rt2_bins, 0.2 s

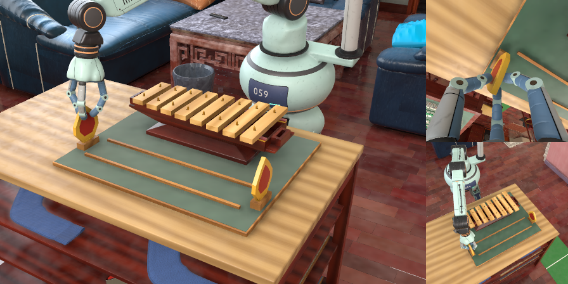R 672 -237 111, 17 -1 -99, -2 100 -1, 21, tips 0 -18 146, 16 10 146, -16 9 146. Base. Camera 1544 682 711, -75 -45 -49, -52 85 1

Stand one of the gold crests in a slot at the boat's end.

0 128 128 118 128 128 128 226 128 129 128 126 127 128 129 127 128 128 128 128
